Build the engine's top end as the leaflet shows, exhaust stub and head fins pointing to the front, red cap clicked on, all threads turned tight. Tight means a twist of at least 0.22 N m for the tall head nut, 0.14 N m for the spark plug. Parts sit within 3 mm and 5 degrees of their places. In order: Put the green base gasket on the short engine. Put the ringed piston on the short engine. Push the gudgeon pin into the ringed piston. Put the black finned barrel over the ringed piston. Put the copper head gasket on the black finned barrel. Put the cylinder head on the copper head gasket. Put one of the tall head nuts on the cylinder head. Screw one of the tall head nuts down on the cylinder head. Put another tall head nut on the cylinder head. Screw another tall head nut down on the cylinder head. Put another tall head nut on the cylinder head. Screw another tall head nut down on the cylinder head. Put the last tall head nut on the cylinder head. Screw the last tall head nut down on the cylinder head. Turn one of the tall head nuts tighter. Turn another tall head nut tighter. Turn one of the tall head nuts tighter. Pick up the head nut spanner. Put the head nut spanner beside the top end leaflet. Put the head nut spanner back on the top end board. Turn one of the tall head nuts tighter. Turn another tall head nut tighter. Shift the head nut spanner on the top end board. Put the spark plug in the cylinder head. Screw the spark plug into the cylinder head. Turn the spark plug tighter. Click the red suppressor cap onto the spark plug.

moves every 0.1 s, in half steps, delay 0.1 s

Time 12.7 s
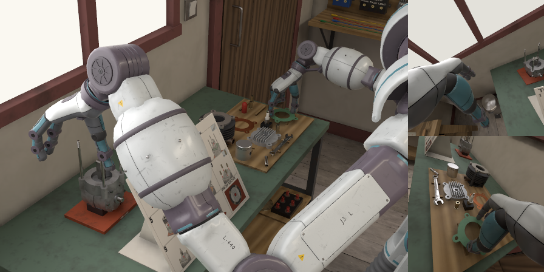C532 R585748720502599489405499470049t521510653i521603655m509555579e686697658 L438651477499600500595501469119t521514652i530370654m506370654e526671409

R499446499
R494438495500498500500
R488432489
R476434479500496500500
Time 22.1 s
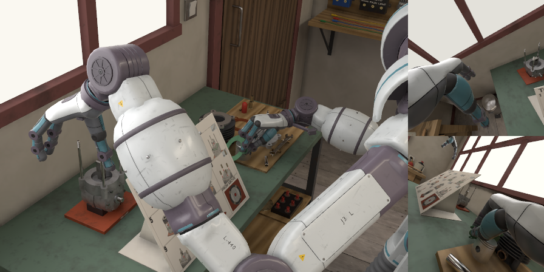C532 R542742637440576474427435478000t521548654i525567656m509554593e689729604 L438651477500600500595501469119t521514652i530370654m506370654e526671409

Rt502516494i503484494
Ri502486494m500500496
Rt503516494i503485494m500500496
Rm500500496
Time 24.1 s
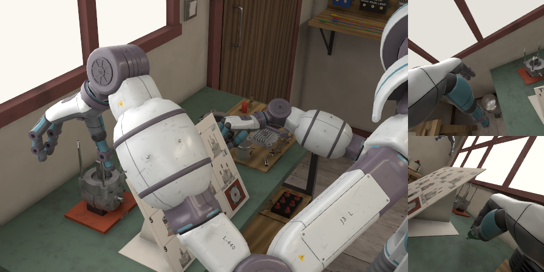C532 R517739627440576473427435479000t521550652i526565655m509556579e669735605 L438651477500600500595500469119t521514652i530370654m506370654e526671409

R420498493500502500500
R427502494
R437502495
R450506496
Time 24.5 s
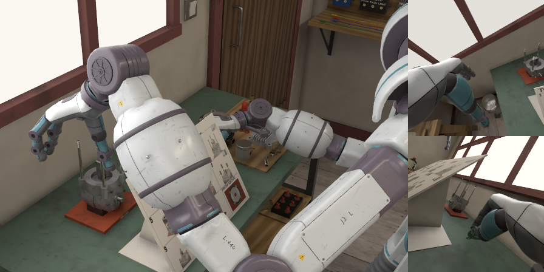C532 R499739625440576474427435479000t522550652i526565655m509556579e654736607 L438651477500600500595500469119t521514652i530370654m506370654e526671409

R464510495t505515495
R476512497
R486510498
R491506498
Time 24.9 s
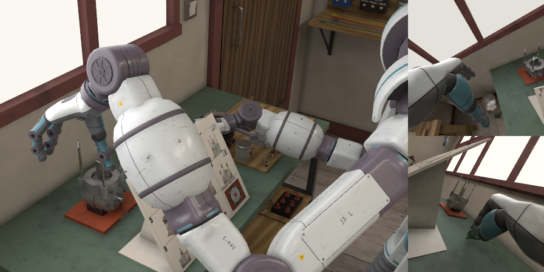C532 R492741625440576474427435479000t522550652i526565655m509556579e646736608 L438651477500600500595501469119t521514652i530370654m506370654e526671409

Rt504512496i501488496
Rt504507498i500493498m500500499
Rt503505499i499494498
hold
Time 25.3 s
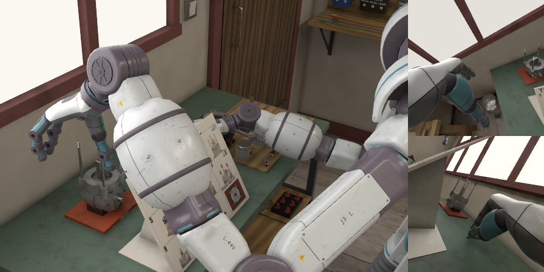C532 R491742624440576474427435479000t523550653i525566655m509556578e645736607 L438651477500600500595501469119t521514652i530370654m506370654e526671409

Ri501494498
Rt503507498
R500502500
R500504500
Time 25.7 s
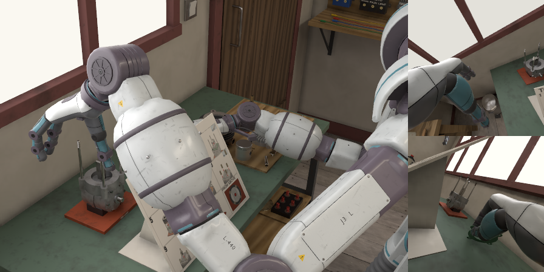C532 R491742624440576474427435479000t523549653i525566655m509556578e646736607 L438651477500600500595501469119t521514652i530370654m506370654e526671409

R500506500
hold
hold
hold
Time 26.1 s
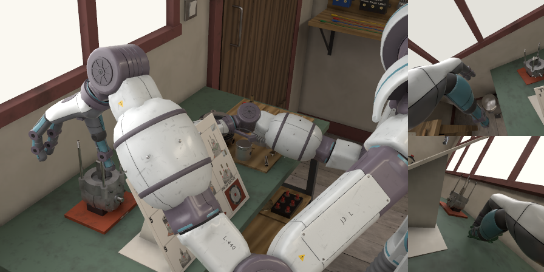C532 R491742624440576474427435479000t523549653i525566655m509556578e646736607 L438651477500600500595501469119t521514652i530370654m506370654e526671409

Rt501504499i500497499
Rt499500500i500499500
Rt500499500i500501500
hold
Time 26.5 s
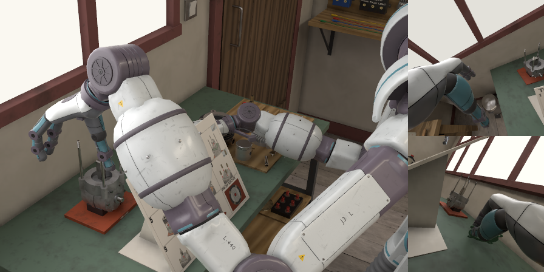C532 R491742624440576474427435479000t522548653i525567655m509556578e646736607 L438651477500600500595501469119t521514652i530370654m506370654e526671409

Rt501499500i500501500
Rt501499500i500501500
Rt501495500i500505500m500500501
Rt500491499i499511499m500499507
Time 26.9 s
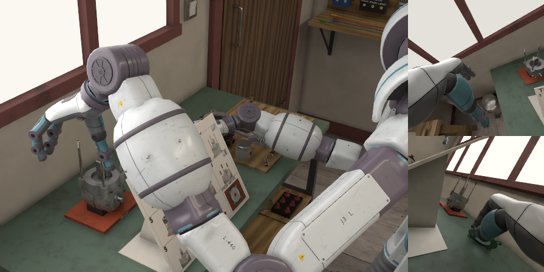C532 R491742624440576474427435479000t523546654i525568655m509556578e646736607 L438651477500600500595501469119t521514652i530370654m506370654e526671409

Rt499489500i498512500
Rt499489500i498512500m500500507
Rt499493500m500500503
Rt499497500m500500503
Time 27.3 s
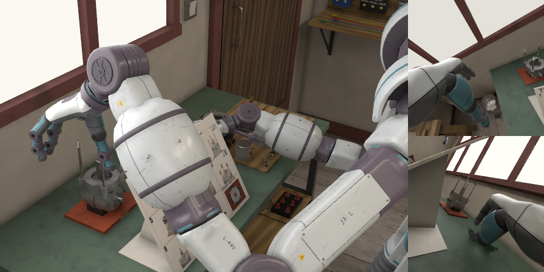C532 R491742624440576474427435479014t522534653i523581655m509555586e646736607 L438651477500600500595501469119t521514652i530370654m506370654e526671409

Rm500500503
hold
Rm500500503
Rm500500503
hold
Rm500500502
R506496500m500500502
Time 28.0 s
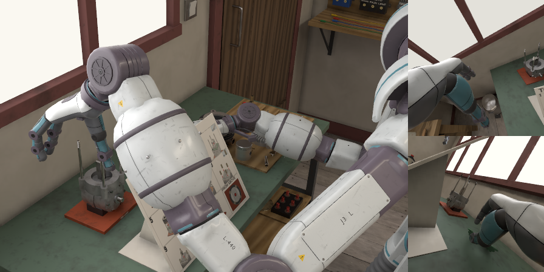C532 R491742624440576474427435479017t521532653i523584655m509555591e646736607 L438651477500600500595501469119t521514652i530370654m506370654e526671409

R514490502
R521486503e515500498
R523484502e515500498
R526480501e520500502
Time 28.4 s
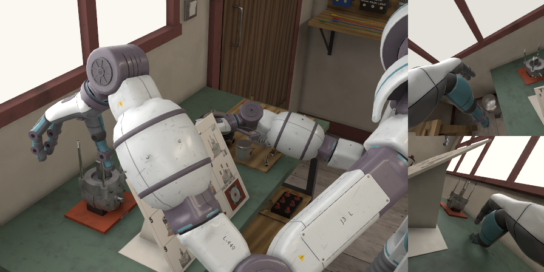C532 R493741625440576474427435479016t521532653i523584655m509555593e648736607 L438651477500600500595501469119t521514652i530370654m506370654e526671409

R531474504e526498507
R532470507501496496500e522494520
R520470507504492490500
R502476510508488483500
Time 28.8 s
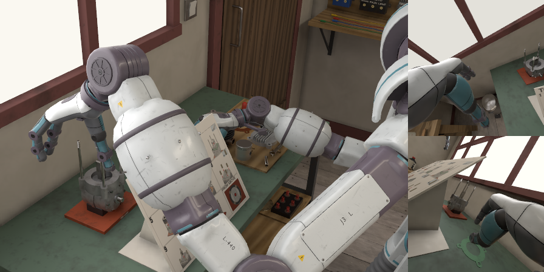C532 R500736625441577474426436478016t521533653i523584655m509555593e653736609 L438651477500600500595501469119t521514652i530370654m506370654e526671409

R485484514511482475500
R475488516513480471500
R473488516514480470500
R474488514514478470500
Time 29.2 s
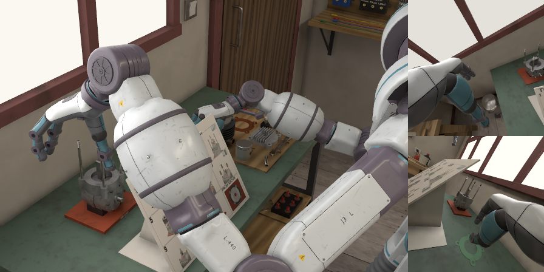C532 R499732628457586475420450466016t521533653i523584655m509555593e645730623 L439651477499600500595501469119t521514652i530370654m506370654e526671409

R474486514514478470500
R474488514515480471500
R473490516515480471500
R474490514514480470500
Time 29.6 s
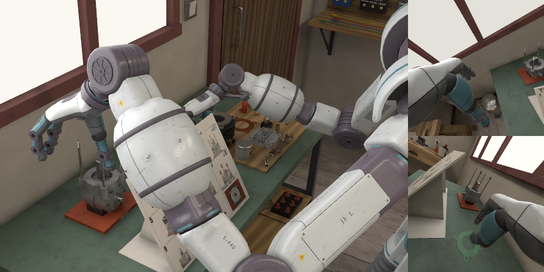C532 R494730631480596480418472449016t521533653i523584655m509555593e629720639 L439651477499600500595501469119t521514652i530370654m506370654e526671409

R474488514513480471500
R477490511511482475500
R482492508510486480500
R490494505506492487500
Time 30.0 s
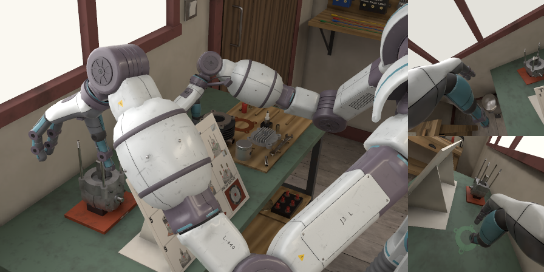C532 R490728634502599488423494437016t521533653i523584655m509555593e612710646 L438651477500600500595500469119t521514652i530370654m506370654e526671409

hold
hold
hold
hold
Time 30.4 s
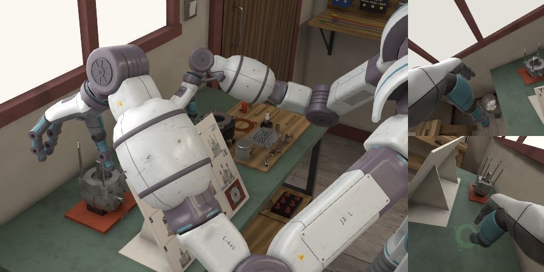C532 R489728635508599491425500434016t521533653i523584655m509555593e608707648 L438651477500600500595500469119t521514652i530370654m506370654e526671409

hold
hold
Re507482522
Re514462547
Re516450560
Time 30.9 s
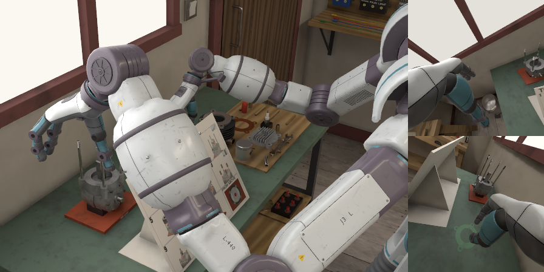C532 R489728635508599491425500434016t521533653i523584655m509555593e608705649 L438651477500600500595501469119t521514652i530370654m506370654e526671409

R500502500500500500500e516448557
Re513446555
Re513444552
Re511444548
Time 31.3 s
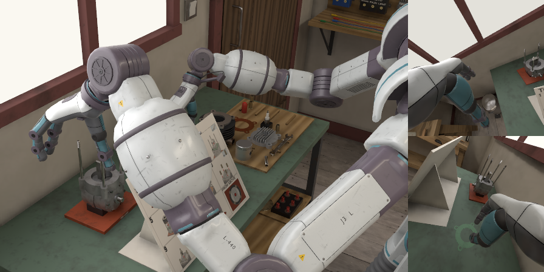C532 R489728635508599492425501434016t521533653i523584655m509555593e611695661 L438651477499600500595501469119t521514652i530370654m506370654e526671409

Re508442545
Re505442542
Re503442538
R501502499e502442534
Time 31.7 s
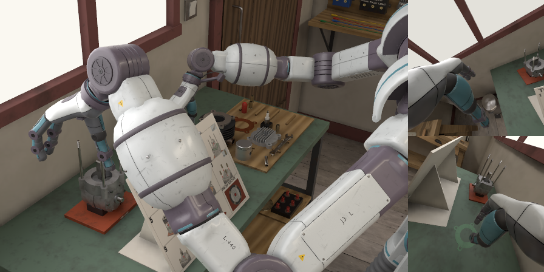C532 R489727635508599492425501434016t521533653i523584655m509555593e612682670 L438651477499600500595501469119t521514652i530370654m506370654e526671409

Re499442531
Re498458523
R501502501
hold
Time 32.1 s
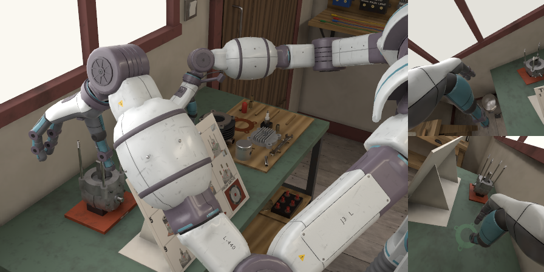C532 R489728635508599492425501434016t521533653i523584655m509555593e612672677 L438651477500600500595500469119t521514652i530370654m506370654e526671409

hold
hold
hold
R497514497500490500500t500497500i499503500
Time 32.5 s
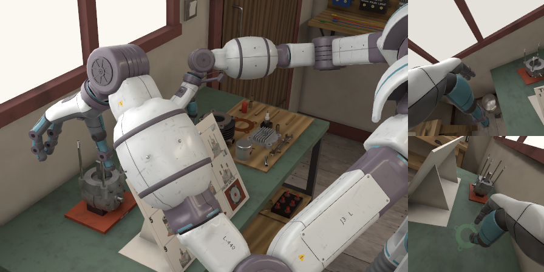C532 R489728635508599491425500434016t521533653i523584655m509555593e612671677 L438651477500600500595501469119t521514652i530370654m506370654e526671409

R493530493500480500500t500493500i499506500
R488546489500470500500t500490500i498509500
R487550488499466501500t501489500i499511500
R485554489497464500500t500489500i499511500
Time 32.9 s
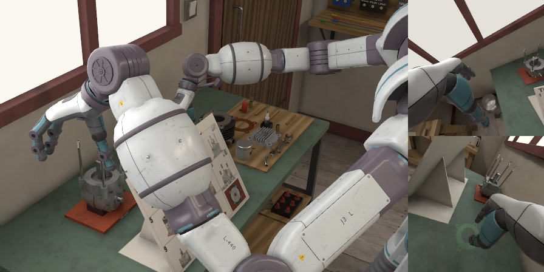C532 R487735634509599493436500423027t521525653i522591655m509555593e608674674 L439651477499600500595501469119t521514652i530370654m506370654e526671409

R487552491500466500500t500488500i500511500
R490540491500474500500t500488500i500511500
R494528492500482500500t500488500i500511500
R497516495500490500500t500490500i500510500
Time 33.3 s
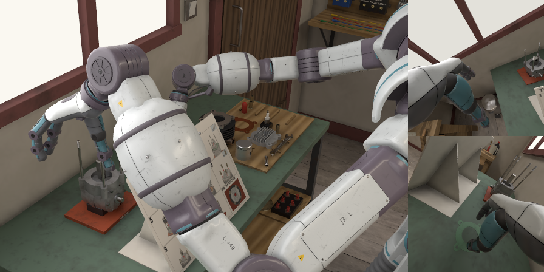C532 R485744632510599493455499411048t521511653i521605655m509555593e598679667 L438651477500600500595500469119t521514652i530370654m506370654e526671409

hold
hold
hold
hold
R499506501500492500500
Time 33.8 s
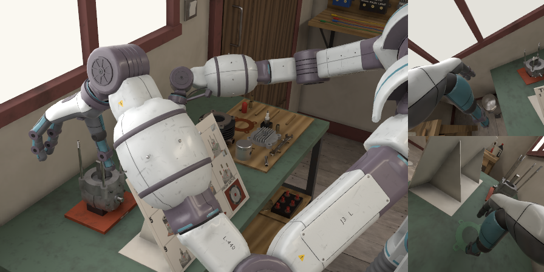C532 R485745631510599494457499410060t521503653i521613655m509555593e596679665 L439651477499600500595501469119t521514652i530370654m506370654e526671409

R500514503500484500500e480494490
R499520501501478499500e472496486
R499520501503474500500e468498482
R500524500500474500500
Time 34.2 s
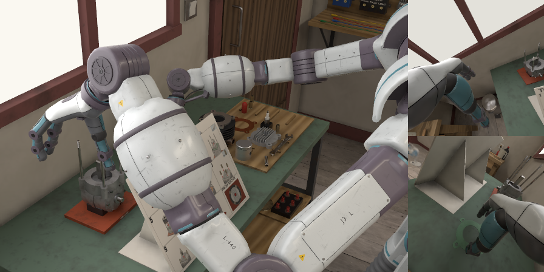C532 R485748632511599495466499406060t521503653i521613655m509555593e593679663 L438651477499600500595501469119t521514652i530370654m506370654e526671409

R499518501500480500500
R501520501501488499500
R501522499501494499500
R500514500
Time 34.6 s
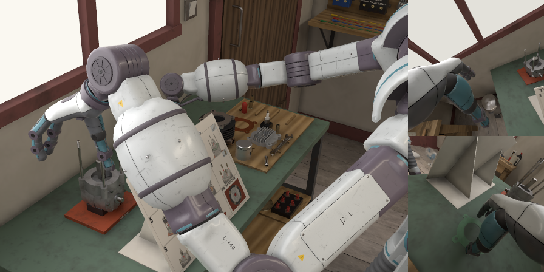C532 R484752632511599497480499402060t521503653i521613655m509555593e588680659 L438651477499600500595501469119t521514652i530370654m506370654e526671409

hold
R500500500
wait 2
R500502500
R500504500
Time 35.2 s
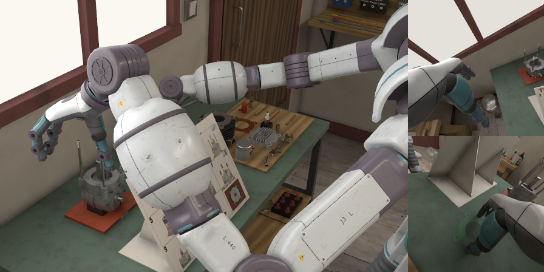C532 R485754632512599497481499402060t521503653i521613655m509555593e587680659 L438651477500600500595501469119t521514652i530370654m506370654e526671409

R500506500
R500504500
R500504500
R501506499
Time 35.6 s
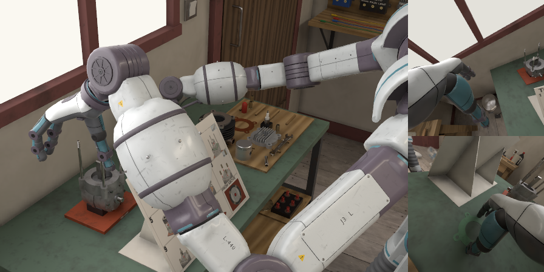C532 R485755632512599497481500402060t521503653i521613655m509555593e587680658 L438651477500600500595501469119t521514652i530370654m506370654e526671409

R501506499500498500500
Rt501500500
Rt500505500i500498500m500499499
Rt501511501i501491501m500499496
